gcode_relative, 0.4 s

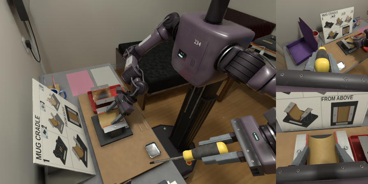R 522 -5 108, 71 -4 -71, -1 -100 4, 72. L 414 405 389, 67 -42 -62, -53 -85 0, 29. Base. Camera 666 485 735, -37 -64 -67, -90 44 8

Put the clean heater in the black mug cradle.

T1 G91 G1 X0.3 Y1.1 Z-2.2 A0.0 B0.0 C0.0 S79.8
T2 G91 G1 X0.0 Y0.0 Z0.0 A0.0 B0.0 C0.0 S0.0
